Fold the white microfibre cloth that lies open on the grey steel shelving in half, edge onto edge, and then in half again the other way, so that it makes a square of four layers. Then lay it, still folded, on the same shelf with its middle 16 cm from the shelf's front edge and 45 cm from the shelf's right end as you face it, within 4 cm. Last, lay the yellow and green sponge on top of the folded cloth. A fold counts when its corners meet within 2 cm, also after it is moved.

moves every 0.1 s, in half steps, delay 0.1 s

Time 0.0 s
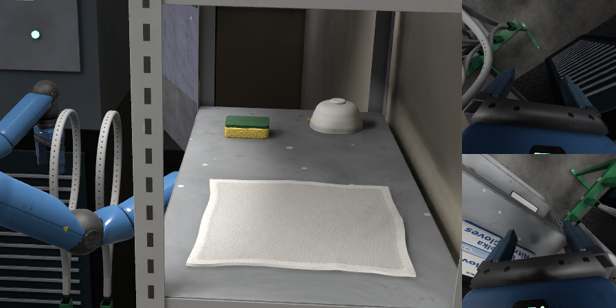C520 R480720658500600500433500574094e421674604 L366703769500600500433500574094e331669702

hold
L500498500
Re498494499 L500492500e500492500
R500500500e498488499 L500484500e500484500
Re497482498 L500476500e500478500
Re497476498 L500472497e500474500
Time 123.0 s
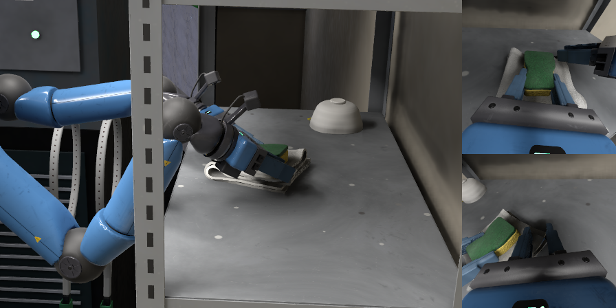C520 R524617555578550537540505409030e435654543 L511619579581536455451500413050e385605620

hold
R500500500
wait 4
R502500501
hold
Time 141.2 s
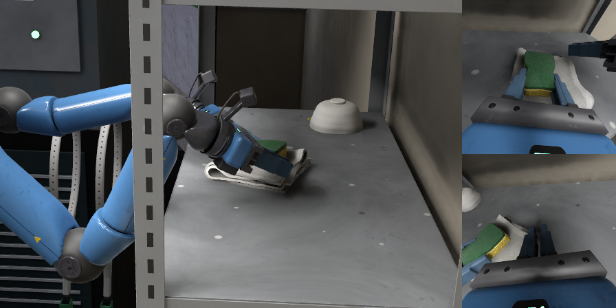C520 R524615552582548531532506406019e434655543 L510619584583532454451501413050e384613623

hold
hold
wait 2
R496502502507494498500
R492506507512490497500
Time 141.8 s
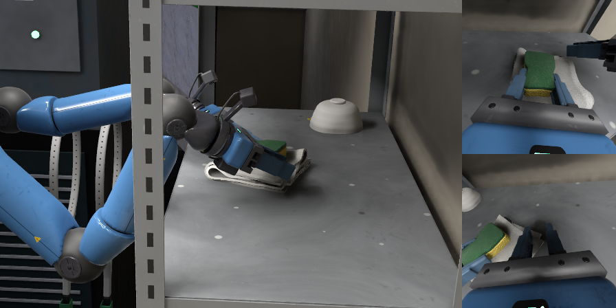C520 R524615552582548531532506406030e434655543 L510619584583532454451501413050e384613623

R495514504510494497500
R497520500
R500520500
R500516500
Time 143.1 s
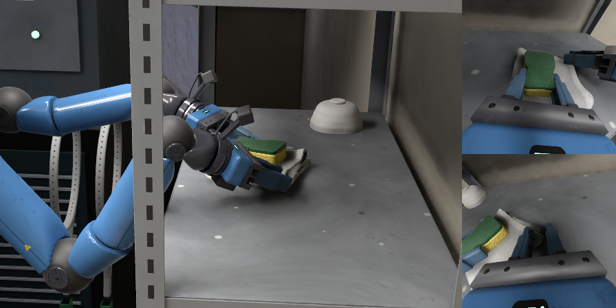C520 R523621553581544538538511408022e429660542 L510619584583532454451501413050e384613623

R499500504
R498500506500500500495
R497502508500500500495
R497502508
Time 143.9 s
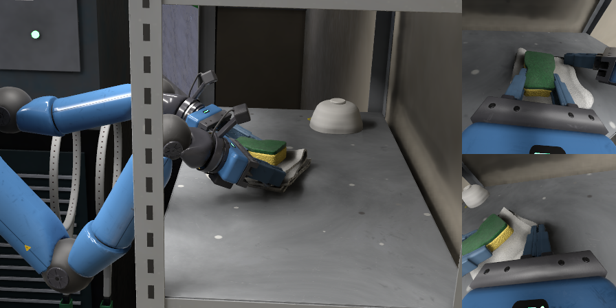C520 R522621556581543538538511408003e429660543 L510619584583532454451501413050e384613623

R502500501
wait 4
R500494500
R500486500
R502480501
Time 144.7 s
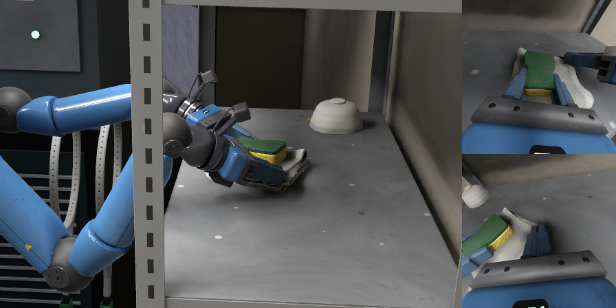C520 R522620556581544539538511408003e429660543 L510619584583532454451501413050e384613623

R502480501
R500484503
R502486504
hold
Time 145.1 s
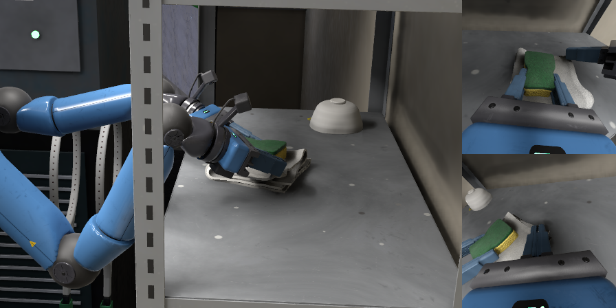C520 R522616557581544539538511408003e431658543 L510619584583532454451501413050e384613623

hold
hold
hold
R500506500
R500512500
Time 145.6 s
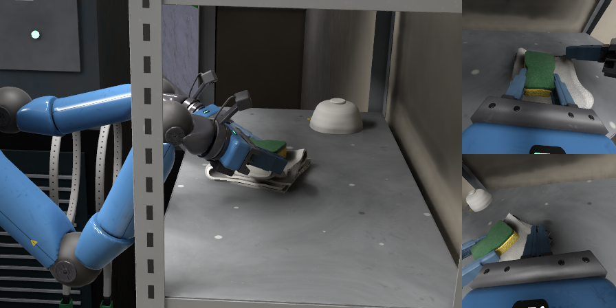C520 R522616557581544539538511408003e432657543 L510619584583532454451501413050e384613623

R502512504
R502508507
R504504511
R506502512
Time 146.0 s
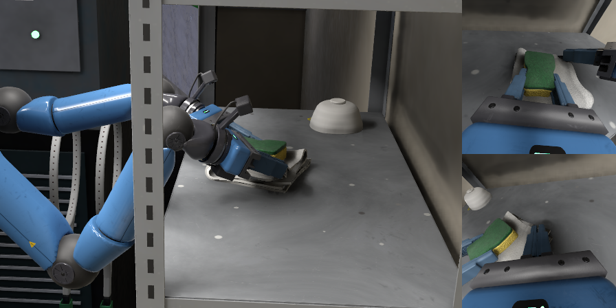C520 R523618558581544538538511408003e431658544 L510619584583532454451501413050e384613623

R508500513
R505498514
R503498510
hold
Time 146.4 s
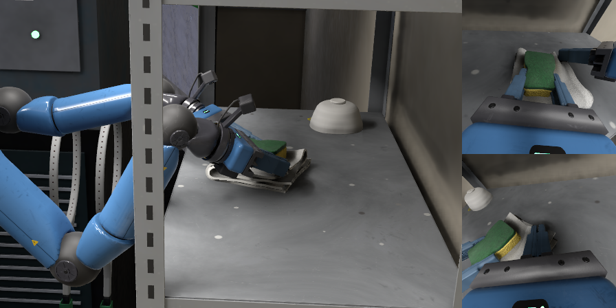C520 R524618561581544539538511408003e431658546 L510619584583532454451501413050e384613623

hold
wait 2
R502500504
R502502507
R502502507
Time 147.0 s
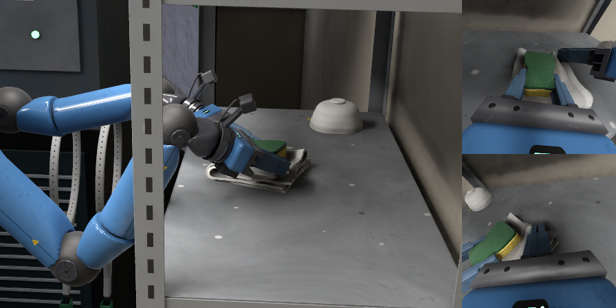C520 R524618561581544539538511408003e431658546 L510619584583532454451501413050e384613623

R502502507
hold
hold
hold
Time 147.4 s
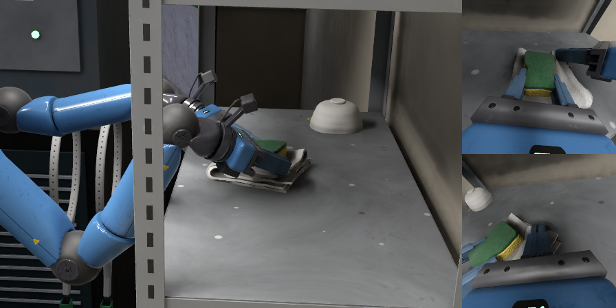C520 R525619563581544538538511408003e431658547 L510619584583532454451501413050e384613623

R498500496
R497500490
R497502488
R496502489500500500523
R498500493
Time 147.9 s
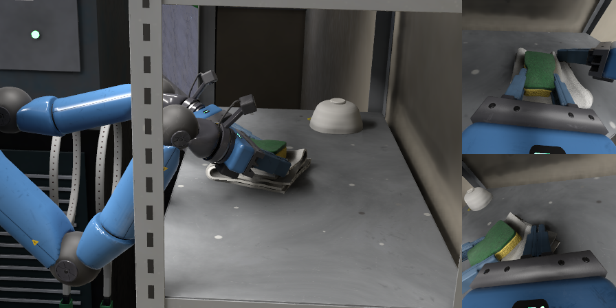C520 R524619561581544539538511408003e431658546 L510619584583532454451501413050e384613623

hold
R500500500
hold
hold
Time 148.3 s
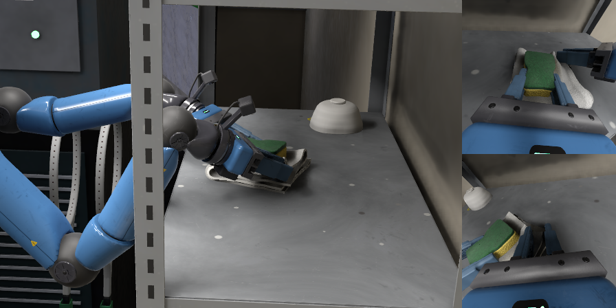C520 R524619560581544538538511408026e431659545 L510619584583532454451501413050e384613623

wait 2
R500498500
R502488494
R502476487500500500504
R503472480
R502476477
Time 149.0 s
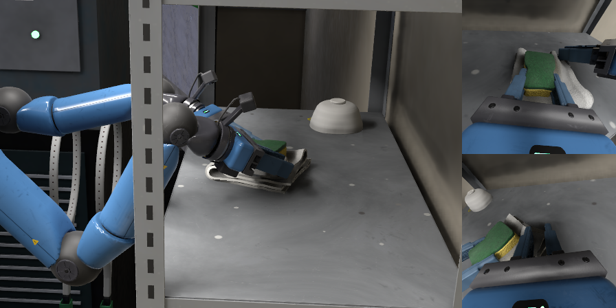C520 R524615558581543538538511408026e433656544 L510619584583532454451501413050e384613623

R501484486
hold
hold
hold
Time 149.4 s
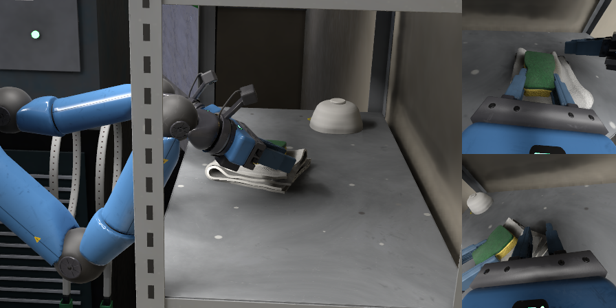C520 R524613556581544539538511408030e434654542 L510619584583532454451501413050e384613623

hold
hold
R501500498 L500498500500500500508
L500496500500500500530
L500496500
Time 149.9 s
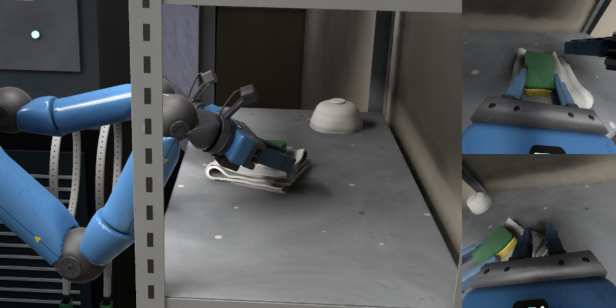C520 R525613556581544538538511408030e434654542 L510619584583532454451501413050e384613623

hold
hold
hold
hold
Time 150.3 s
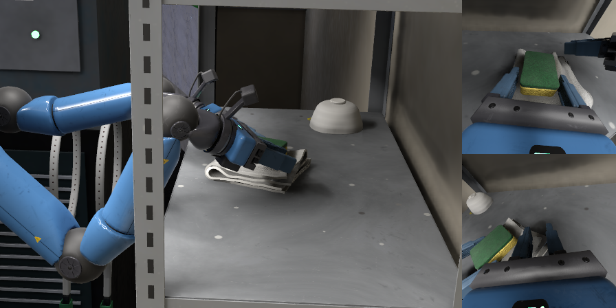C520 R525613556581544538538511408030e434654542 L511619584583532454451501413080e384612623

L497496500
L493486502
L488474506500502503504
L483458510
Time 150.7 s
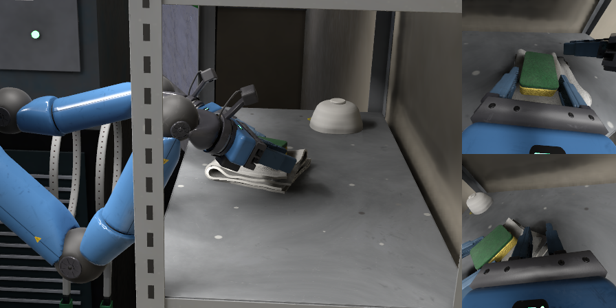C520 R525613556581544538538511408030e434654542 L510617584582533454451500413080e384614623

L477444515500502500506
L465442524500504500500
L456442532500504503500
L450440540502502504500
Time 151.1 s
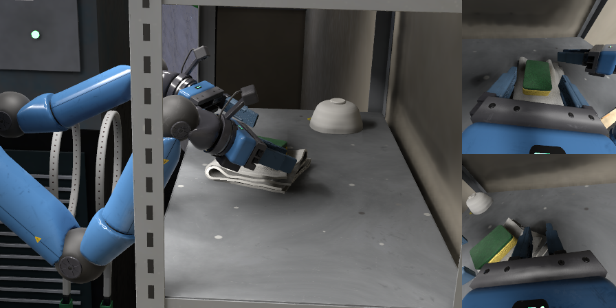C520 R525613556581544539538511408030e434654542 L505607588581534452449500414086e383617625

L447442545504500505500
L453454537
L465466527502498501503
L482482514
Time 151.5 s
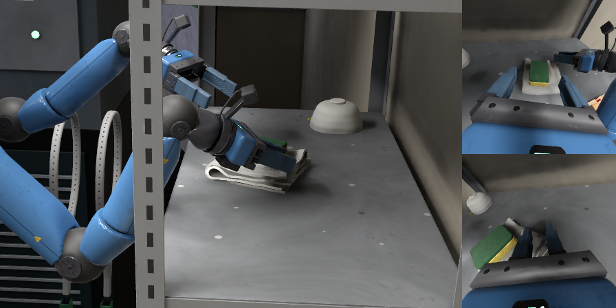C520 R525613556581544539538511408030e434654542 L493594598580537453449500414086e382621630

hold
hold
hold
hold
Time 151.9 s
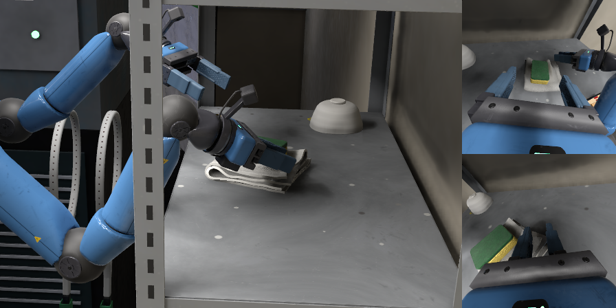C520 R525613556581544538538511408030e434654542 L492593599580537454450501414089e382621630

hold
R510510490495504496500
R523520479492508494500
R518524486489508494500
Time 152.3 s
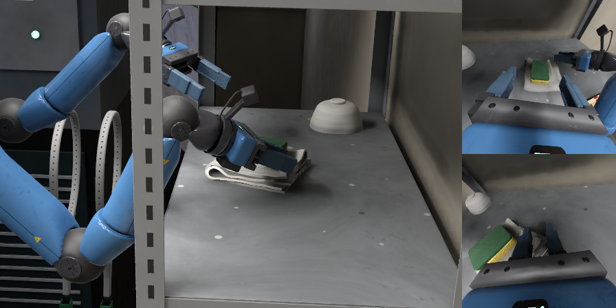C520 R526615554583543536536508407030e433655543 L492593599580537453450501414089e382621630

R506520495489508494500
R498516496
R495514494
R494510491
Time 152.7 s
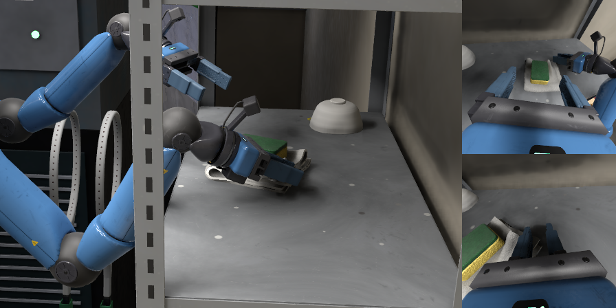C520 R528619553585543530532502405030e431658544 L492593599580537453450501414089e382621630

R494506491
R496504492
R498502493
hold
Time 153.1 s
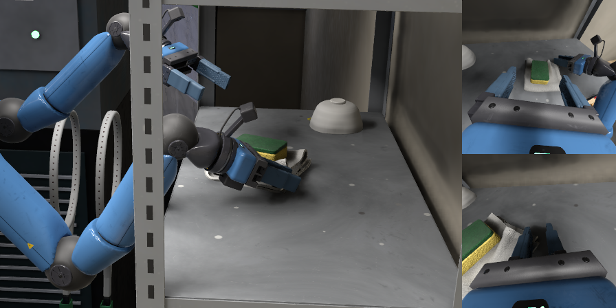C520 R527620551586542530532502405030e430659543 L492592599580537453450501414089e382621630

hold
hold
R500488500 L525524476498500499500
R499476502 L550548452496500495500
